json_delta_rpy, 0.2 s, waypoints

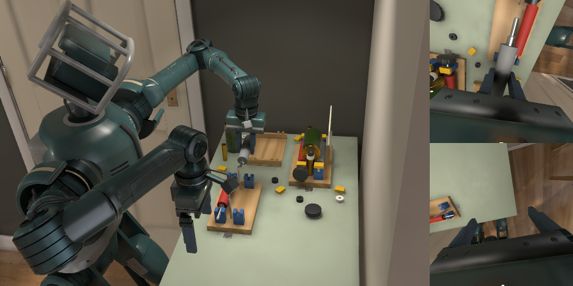R 363 -201 271, 0 -1 -100, 0 -100 1, 110. L 371 269 162, -6 0 -100, -100 0 6, 29. Base. Camera 635 -919 957, -25 81 -53, 97 23 -9

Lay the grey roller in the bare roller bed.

{"right": {"position": {"x": -0.1, "y": 0.0, "z": 0.0}}, "left": {"position": {"x": 2.2, "y": -50.5, "z": -4.8}, "rotation": {"roll": -0.2, "pitch": -1.6, "yaw": -0.1}, "grip": 0.00}, "base": {"forward": -0.2, "left": 0.1, "turn_left": 0.0}}
